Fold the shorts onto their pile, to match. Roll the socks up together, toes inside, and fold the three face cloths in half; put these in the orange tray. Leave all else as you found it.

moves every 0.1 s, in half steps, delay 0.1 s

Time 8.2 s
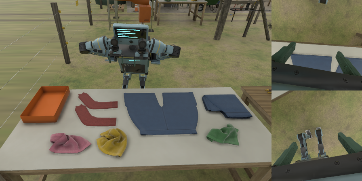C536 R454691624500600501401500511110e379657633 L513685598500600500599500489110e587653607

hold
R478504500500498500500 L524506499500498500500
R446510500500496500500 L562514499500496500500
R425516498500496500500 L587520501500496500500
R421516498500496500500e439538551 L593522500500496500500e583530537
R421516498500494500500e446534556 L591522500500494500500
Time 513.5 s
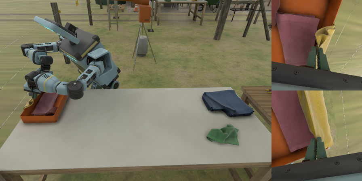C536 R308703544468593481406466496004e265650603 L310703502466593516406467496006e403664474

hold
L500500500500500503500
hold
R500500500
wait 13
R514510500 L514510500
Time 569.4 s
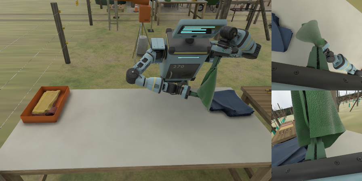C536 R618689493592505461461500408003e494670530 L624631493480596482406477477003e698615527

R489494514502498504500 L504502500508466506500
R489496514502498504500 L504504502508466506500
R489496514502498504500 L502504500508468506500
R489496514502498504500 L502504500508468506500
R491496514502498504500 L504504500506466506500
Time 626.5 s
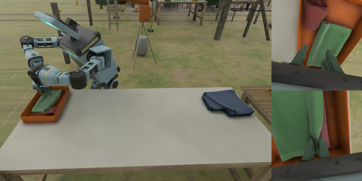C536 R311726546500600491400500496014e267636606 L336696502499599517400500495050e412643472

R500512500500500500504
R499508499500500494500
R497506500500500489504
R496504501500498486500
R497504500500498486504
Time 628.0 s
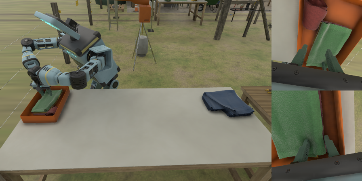C536 R308729546521597492402521495040e263644613 L336696502499599517400500495050e412643472

hold
R500500500500500506500
R500500500499500510500
R500500500500500511500
R500500500500500511500
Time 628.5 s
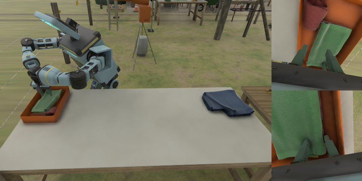C536 R308729546518598492402518495040e263643612 L336696502499599517400500495050e412643472

R500498500500500511500
R500498500500500511500
R500500500499500513500e507482487
R500500500499500513500
R500498500500500514500
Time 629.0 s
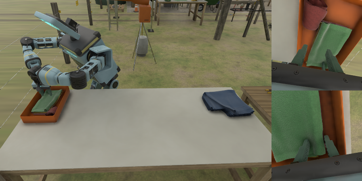C536 R308728546506599491400506495040e266638608 L336696502499599517400500495050e412643472

R500498500500500514496
R500498500500500511500
R503500500500500508493
R506500500499500507500 L500500500
R506500500500500506500
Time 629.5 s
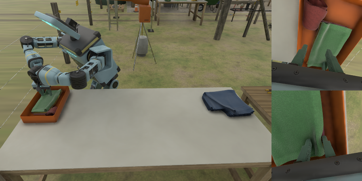C536 R308728546496600491400496495029e267636605 L336696502499599517400500495050e412643472

hold
hold
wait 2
R500502500500500500506
R497502500500500500512
R494500500
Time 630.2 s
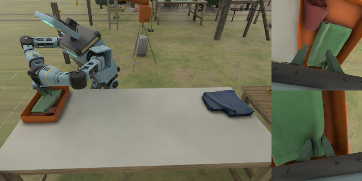C536 R309728546494599491400493495030e268635603 L336696502499599517400500495050e412643472

R492500500
hold
hold
hold
hold
R500502500500500494500
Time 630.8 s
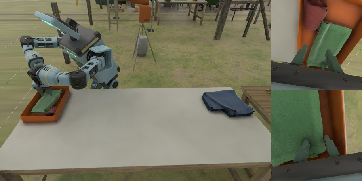C536 R308727546494599491400493495041e268636604 L336696502499599517400500495050e412643472

R500504500500500486500
R500504500500500483500
R499504499500500486496
R501502499500500492500
R503500500501500499496
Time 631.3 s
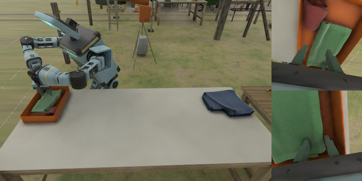C536 R308728546505599491400505495037e265639608 L336696502499599517400500495050e412643472

R506500500500500506500e508488486
R506500500499500513496
R506498500499500516500
R504498501499500513496
R504500501500500511500
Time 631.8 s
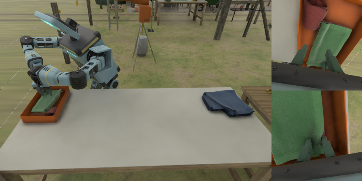C536 R309728546497600491400497495025e268635604 L336696502499599517400500495050e412643472

R503502500501500510500
R503502500500500506500
hold
hold
hold
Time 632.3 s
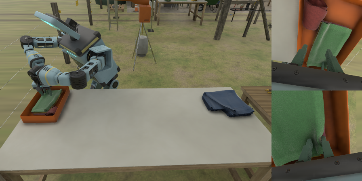C536 R309728546492599491401491495025e269635602 L336696502499599517400500495050e412643472

R499500499500500503504
R497500500500500506508
R497500500500500506500
R494500500500500503504
R494500500
R494500500
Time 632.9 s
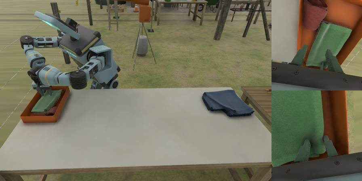C536 R309727546488599491401488495037e270634601 L336696502499599517400500495050e412643472

hold
hold
hold
R500500500500500497500
R500498500500500494495
R499498499500500494500
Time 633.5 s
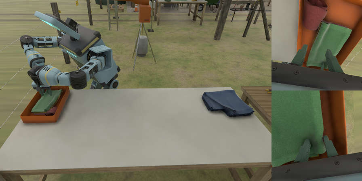C536 R308727546489599491401489495037e269634602 L336696502499599517400500495050e412643472

hold
R500500500
hold
R500500500500500500495
hold
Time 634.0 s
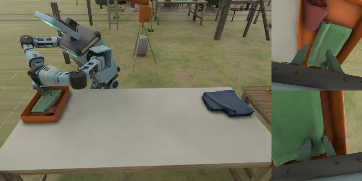C536 R308727546492599491400492495027e269634603 L336696502499599517400500495050e412643472

hold
hold
R500502500500500500494
R500500500
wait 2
R500500500501500501496
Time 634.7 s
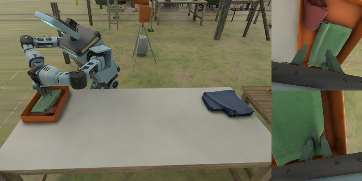C536 R308727546492599491400492495021e269634603 L336696502499599517400500495050e412643472

hold
hold
hold
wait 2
R500500500500500500494
hold
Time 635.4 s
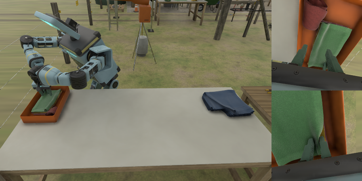C536 R308727546492599491401491495016e269634603 L336696502499599517400500495050e412643472

hold
hold
R499502501500500500497
R499502501500500500504
hold
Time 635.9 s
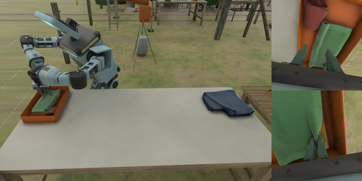C536 R308727546492599491401491495006e269634603 L336696502499599517400500495050e412643472

R500500500500500500490
hold
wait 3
R500496500
R503490500
R503484500
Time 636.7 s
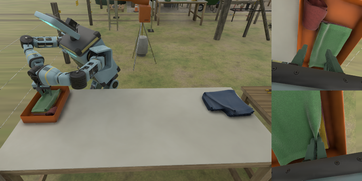C536 R308726546492599491401491495004e269634603 L336696502499599517400500495050e412643472

R504482499
R506484500
R504484501
R503488500
R500494500
